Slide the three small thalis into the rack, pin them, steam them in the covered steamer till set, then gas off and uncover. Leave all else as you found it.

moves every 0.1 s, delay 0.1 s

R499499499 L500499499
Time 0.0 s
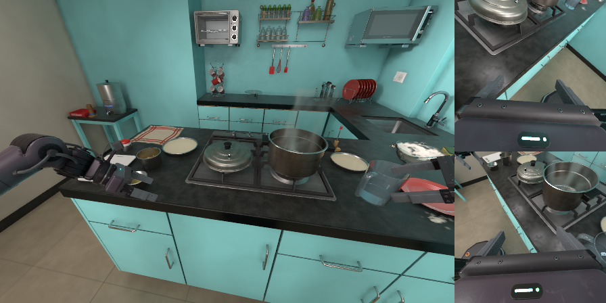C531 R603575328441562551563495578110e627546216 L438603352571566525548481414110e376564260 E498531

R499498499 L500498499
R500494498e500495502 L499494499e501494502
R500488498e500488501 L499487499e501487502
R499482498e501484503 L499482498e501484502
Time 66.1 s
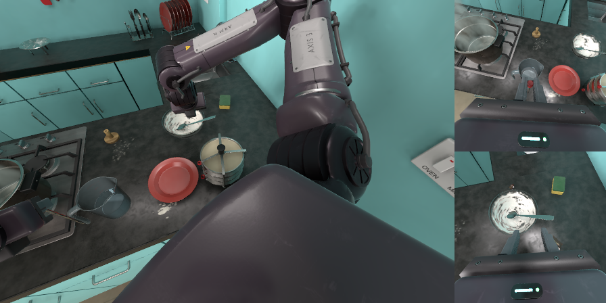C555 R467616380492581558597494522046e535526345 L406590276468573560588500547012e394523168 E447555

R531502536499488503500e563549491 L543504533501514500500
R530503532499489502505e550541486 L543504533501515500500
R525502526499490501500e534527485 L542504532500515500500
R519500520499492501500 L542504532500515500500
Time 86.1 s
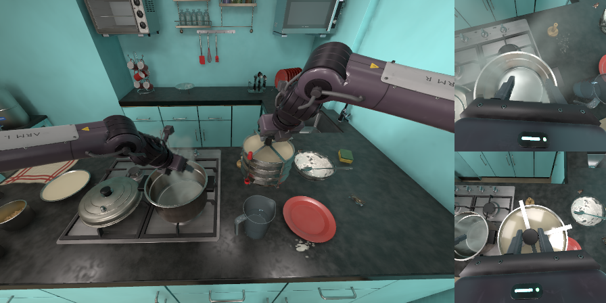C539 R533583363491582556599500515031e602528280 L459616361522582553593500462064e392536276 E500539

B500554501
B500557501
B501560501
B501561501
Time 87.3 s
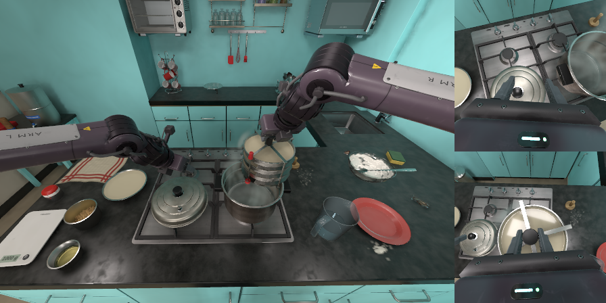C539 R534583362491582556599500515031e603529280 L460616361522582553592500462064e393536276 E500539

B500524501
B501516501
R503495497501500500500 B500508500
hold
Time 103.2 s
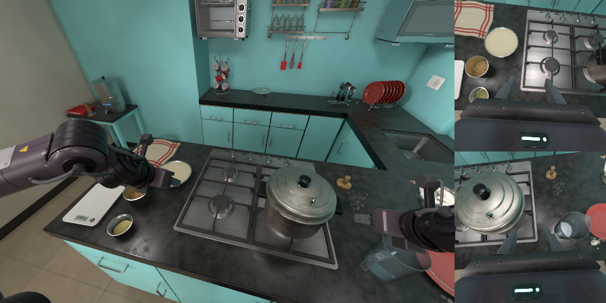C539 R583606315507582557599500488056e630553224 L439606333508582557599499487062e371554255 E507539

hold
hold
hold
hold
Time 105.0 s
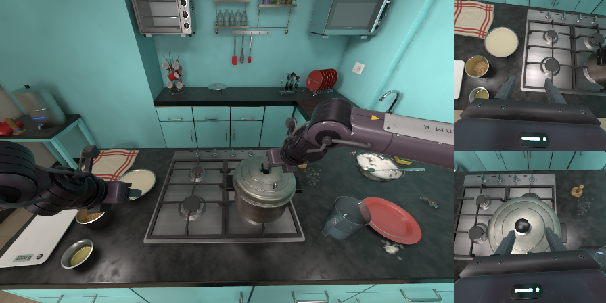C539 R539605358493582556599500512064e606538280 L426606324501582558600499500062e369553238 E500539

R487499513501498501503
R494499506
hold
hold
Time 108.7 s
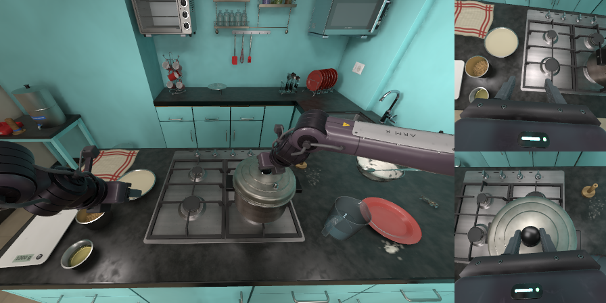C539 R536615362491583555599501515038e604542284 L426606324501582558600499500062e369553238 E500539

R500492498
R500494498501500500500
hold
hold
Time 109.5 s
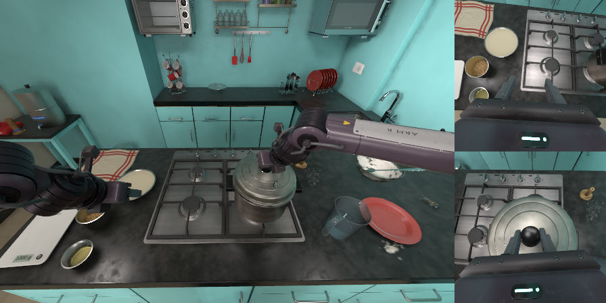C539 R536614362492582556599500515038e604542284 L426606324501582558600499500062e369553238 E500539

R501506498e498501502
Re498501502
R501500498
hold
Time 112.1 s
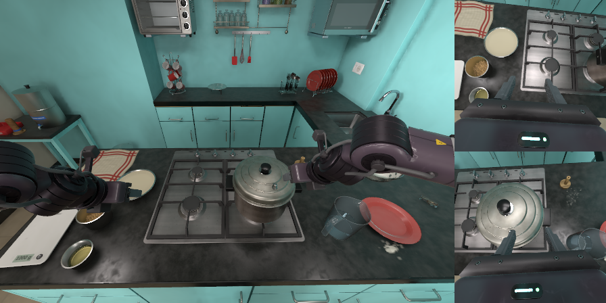C539 R559606336497581558600500506062e625546254 L426606325501582558600499500062e368553238 E500539

R527501475499504500500
R519501482
R513501487500502500500
R507500493
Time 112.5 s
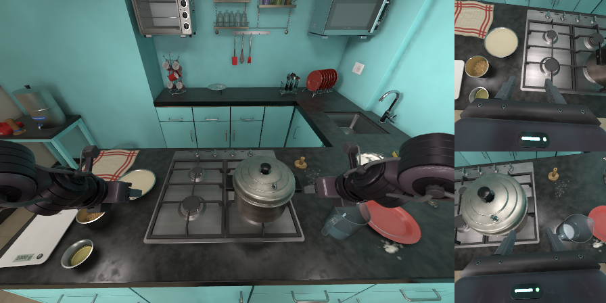C539 R570606327499582558600500501062e629552242 L426606325501582558600499500062e368553239 E500539

hold
hold
hold
hold
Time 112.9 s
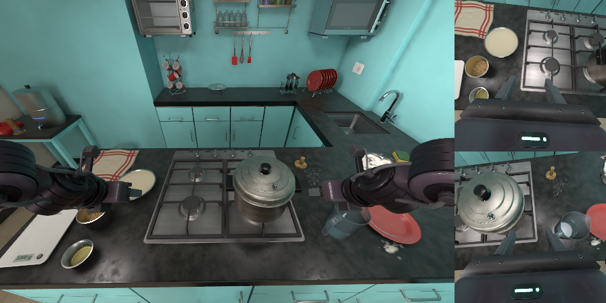C539 R571606325500582558600500500062e629552241 L426606325501582557600499500062e369553239 E500539

R499499499
hold
hold
hold
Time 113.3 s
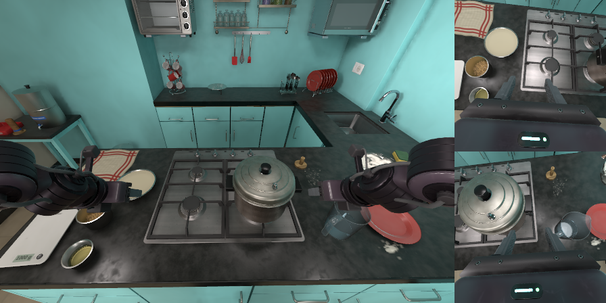C539 R571606326500582558600500500062e629552241 L426606325501582558600499500062e368553239 E500539

B500501500
B500504500
B500509500
B500513501
L497500499500500500500 B500518501
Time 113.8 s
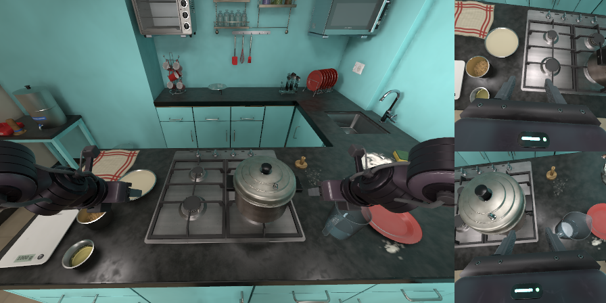C539 R570606326499582558600500500062e628552241 L425606325500582558600499500062e367553239 E500539

B500522501
B500527500
B500530500
B500534500
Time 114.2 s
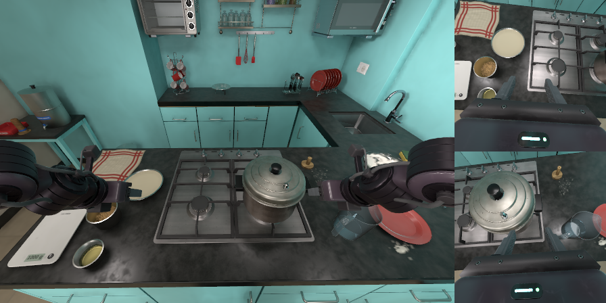C539 R570606326499582558600500501062e629552241 L425606325500582557600500500062e368553239 E500539

B500538501
B500542501
B500545501
B499548501
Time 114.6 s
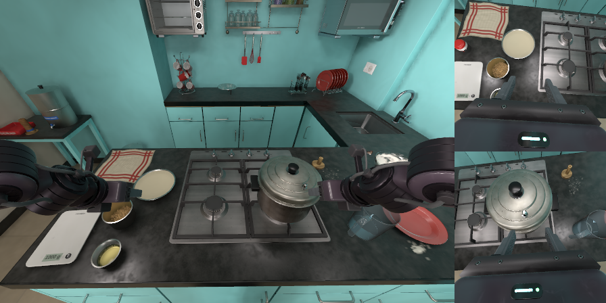C539 R570606326499582558600500500062e626552241 L425606325500582557600500500062e365553239 E500539

B499551501
B500554501
B500556502
L499500499 B500559502
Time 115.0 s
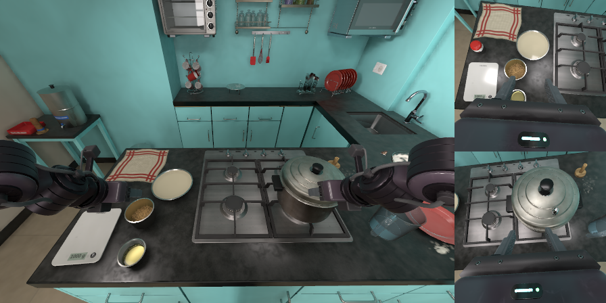C539 R570606326499582558600500500062e629552241 L426606325500582557600500500062e368553239 E500539

B500561501
B500562501
B500563501
B500564501
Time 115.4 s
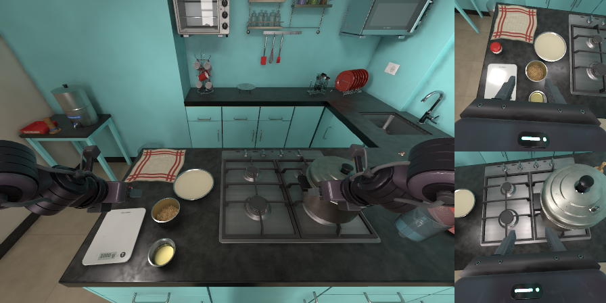C539 R571606326500582558600500500062e629552241 L426606325500582557600500500062e368553239 E500539

B499565502
B499566502
B500567501
B500566501
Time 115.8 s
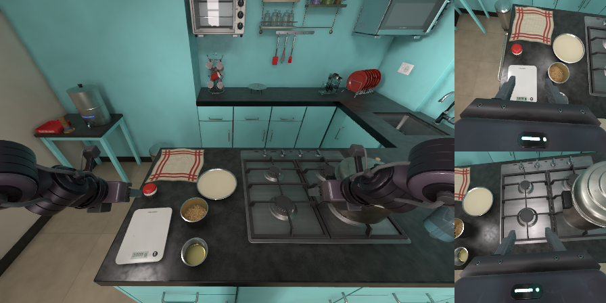C539 R571606326500582558600500500062e629552241 L426606325500582557600500500062e368553239 E500539

B500565502
B500565502
B500564501
B500562501
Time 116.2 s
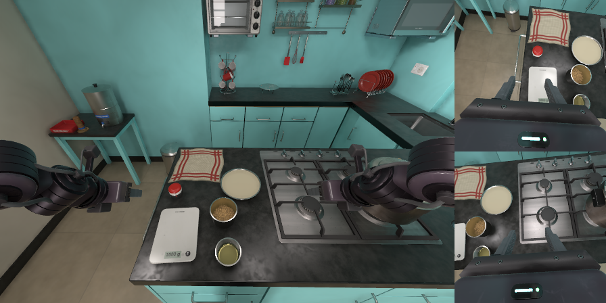C539 R571606326500582558600500500062e626552241 L426606325500582557600499500062e365553239 E500539

B500560501
B499559501
B499557501
B500554501
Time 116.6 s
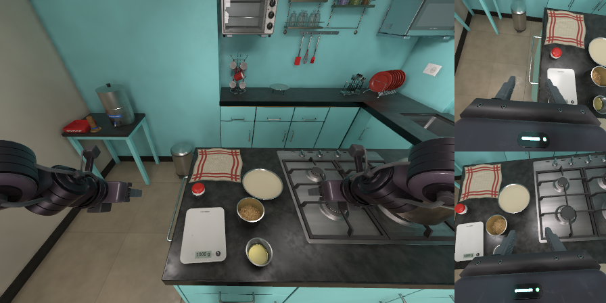C539 R571606326500582558600500500062e629552241 L426606325500582557600499500062e369553239 E500539

B500551502
B500549501
B500546501
B500542501
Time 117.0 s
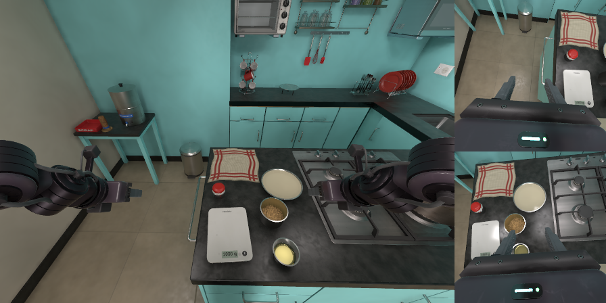C539 R571606326500582558600500500062e630552241 L426606325500582557600499500062e369553239 E500539

B500538501
B500534501
B500531501
B500527500
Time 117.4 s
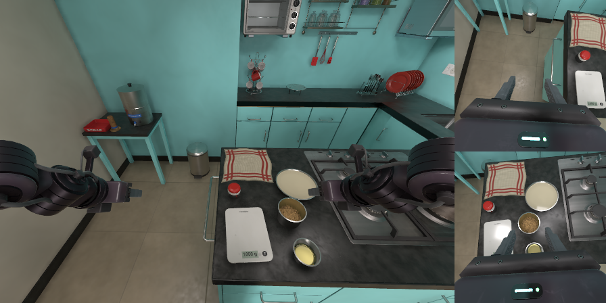C539 R571606326500582558600500500062e630552241 L426606325500582557600499500062e369553239 E500539

B500522500
B500518500
B500514500
B500509500
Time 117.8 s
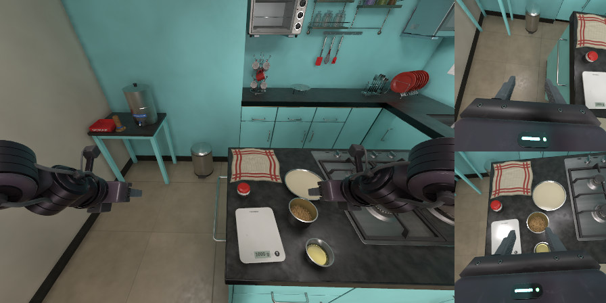C539 R571606326500582558600500500062e629552241 L426606325500582557600499500062e369553239 E500539

B500504501
hold
hold
hold
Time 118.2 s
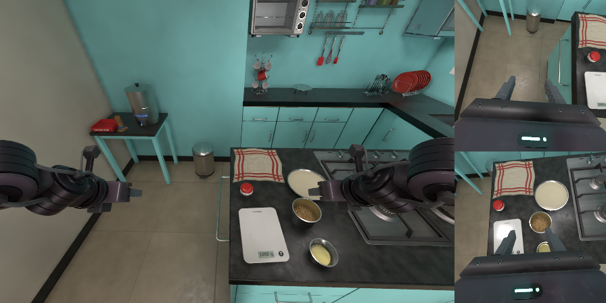C539 R571606326500582558600500500062e630552241 L426606325500582557600499500062e369553239 E500539

hold
hold
hold
B500502497
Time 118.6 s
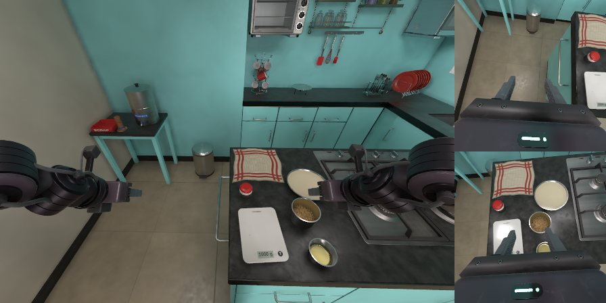C539 R571606326500582558600500500062e629552241 L426606325500582557600500500062e368553239 E500539

B500505490
B500509483
B500513477
B500517471
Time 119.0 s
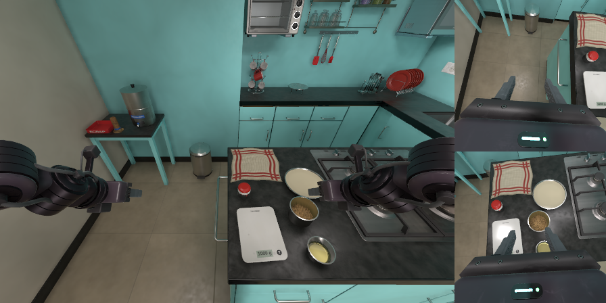C539 R570606326499582558600500500062e628552240 L425606325500582557600500500062e367553240 E500539

B501521464
B501524458
B501527453
B501530448
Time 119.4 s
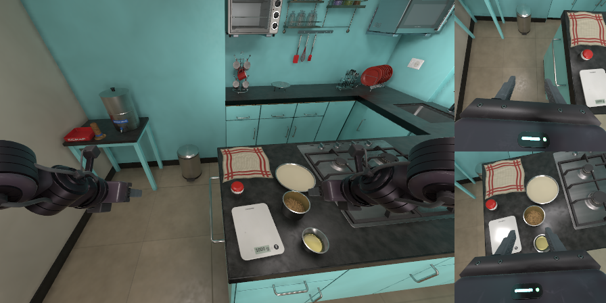C539 R571606326500582558600500500062e629552241 L426606325500582558600500500062e368553239 E500539

B502532443
B502535438
B502537434
B502540430
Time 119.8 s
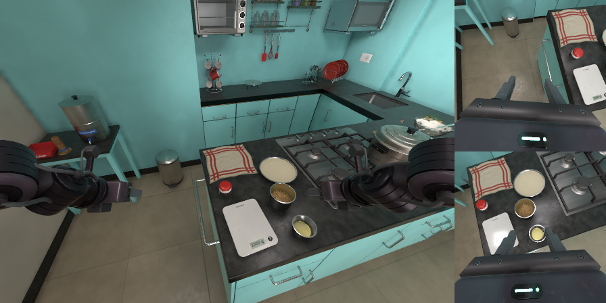C539 R570606326499582558600500500062e627552238 L426606325500582557600500500062e367553243 E500539

B503542426
B503543423
B503544422
B503545420
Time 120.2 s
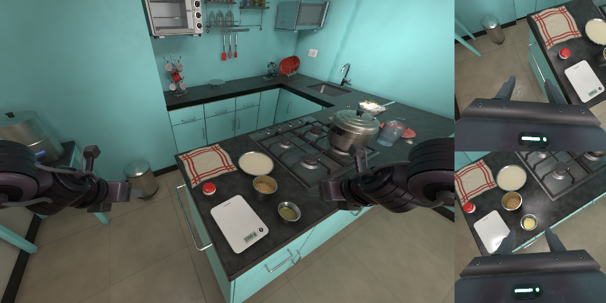C539 R571606326500582558600500500062e628552238 L426606325500582557600499500062e367553243 E500539

B504546419
B504546418
B504546418
B503546418
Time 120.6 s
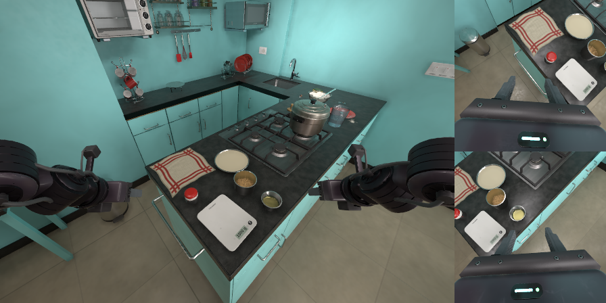C539 R571606326500582558600500500062e629552242 L426606325500582557600500500062e369553240 E500539

B503546420
B503545421
B503543423
B503542425
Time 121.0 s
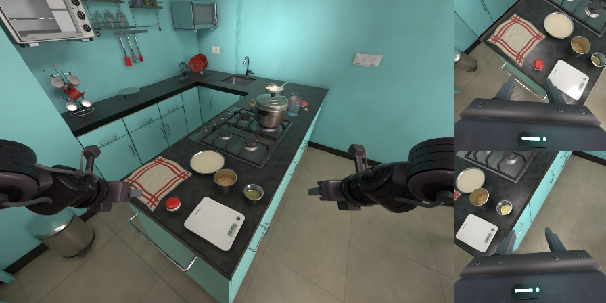C539 R571606326500582558600500500062e628552238 L426606325500582557600499500062e367553243 E500539

B503540429
B502538433
B502536437
B502533441
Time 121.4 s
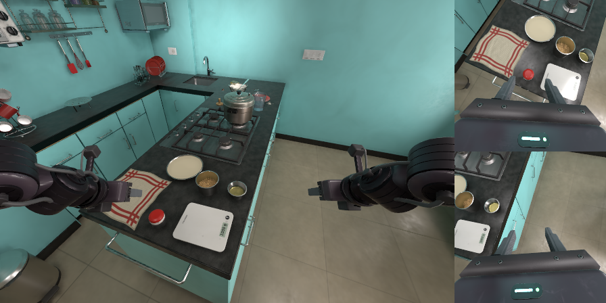C539 R571606326500582558600500500062e630552241 L426606325500582557600499500062e369553239 E500539

B501530445
B501528451
B501525457
B501521462
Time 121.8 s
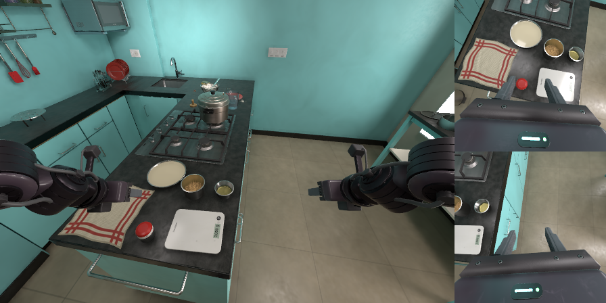C539 R571606326500582558600500500062e629552241 L426606325500582557600499500062e369553239 E500539

B500517468
B500514475
B500511482
B500507488
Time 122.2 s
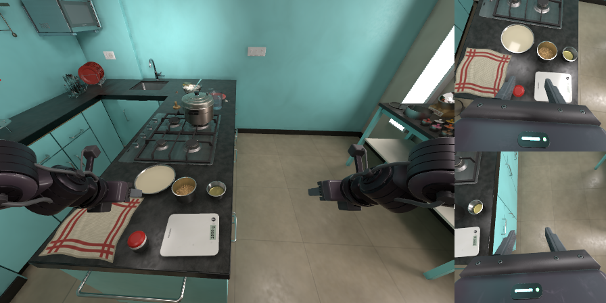C539 R571606326500582558600500500062e629552241 L426606325500582557600499500062e368553240 E500539

hold
B500502499
B500507500
B500513500
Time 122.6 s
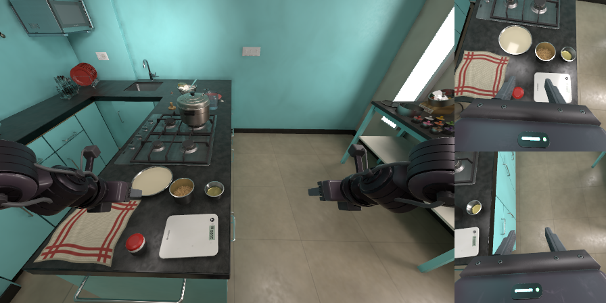C539 R571606326500582558600500500062e629552241 L426606325500582557600499500062e369553239 E500539

B500519500
B500524499
B499530499
B499535499
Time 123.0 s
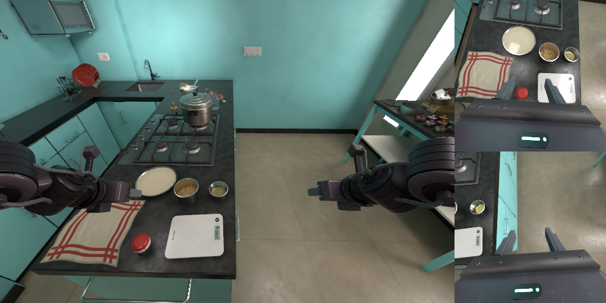C539 R570606326499582558600500500062e627552241 L425606325500582557600500500062e366553239 E500539

B499539499
B499543499
B499547499
B500551498
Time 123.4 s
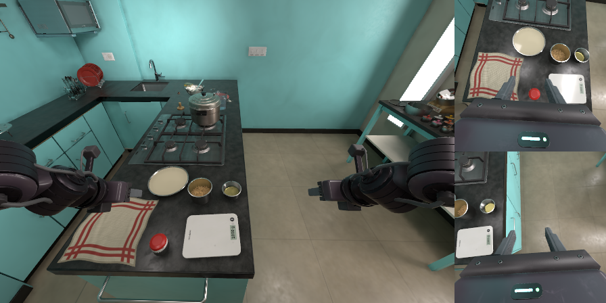C539 R570606326499582558600500500062e626552241 L426606325500582557600500500062e365553239 E500539

B500555498
B499558498
B499560499
B499561499
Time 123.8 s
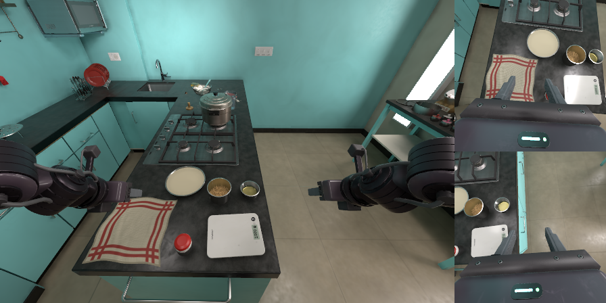C539 R570606326500582558600500500062e626552241 L426606325500582557600500500062e365553239 E500539

B499563498
B499564498
B499565498
B499564498
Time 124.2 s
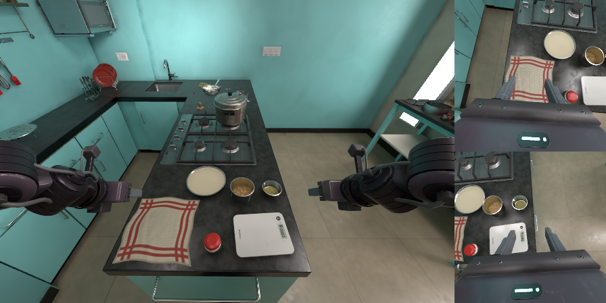C539 R571606326500582558600500500062e625552241 L426606325500582557600500500062e365553239 E500539

B499564498
B499563498
B499561498
B499559499
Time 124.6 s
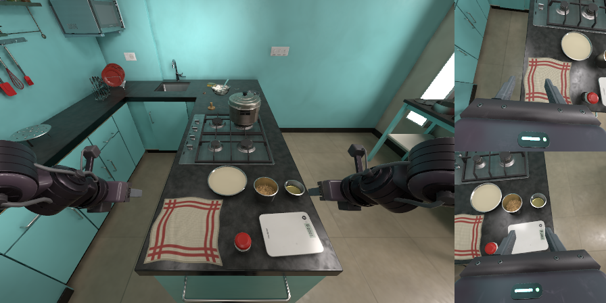C539 R571606326500582558600500500062e626552241 L426606325500582557600499500062e366553239 E500539

B499556499
B499553498
B499550498
B499547499
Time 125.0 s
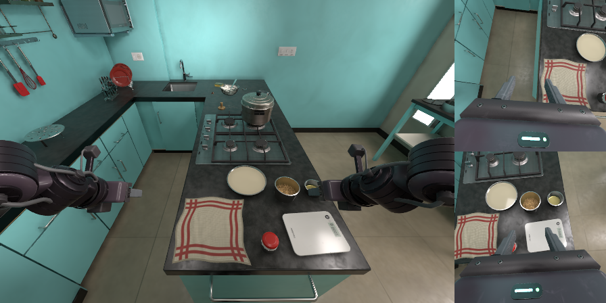C539 R571606326500582558600500500062e627552241 L426606325500582557600499500062e366553239 E500539

B499542499
B499537499
B499533499
B500528499
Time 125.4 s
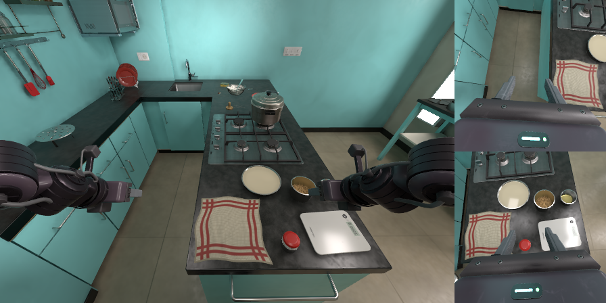C539 R571606326500582558600500500062e630552241 L426606325501582557600499500062e370553239 E500539

B500522499
B500517500
B500511500
B500505500
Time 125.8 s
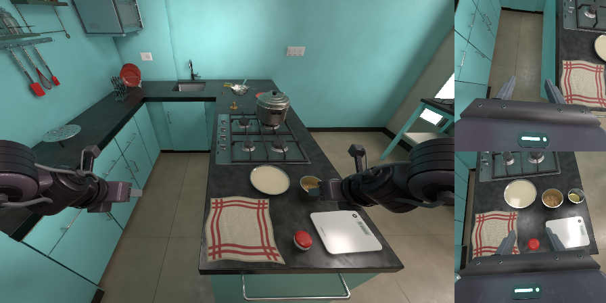C539 R571606326500582558600500500062e630552241 L426606325500582557600499500062e369553239 E500539

hold
hold
hold
hold
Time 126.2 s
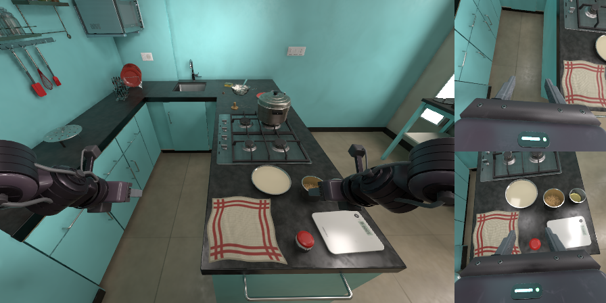C539 R571606326500582558600500500062e629552241 L426606325500582557600500500062e369553239 E500539

hold
B500501499
B501505494
B503512484
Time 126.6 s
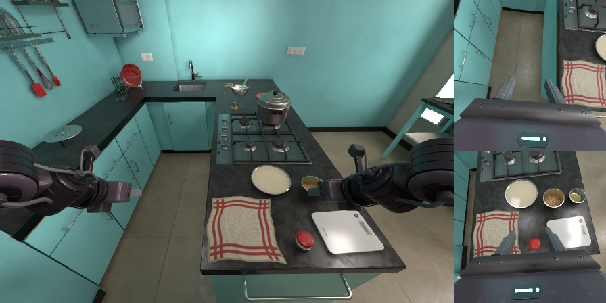C539 R571606326500582558600500500062e629552241 L426606325500582557600500500062e368553240 E500539

B505521473
B506529462
B508536453
B510542445
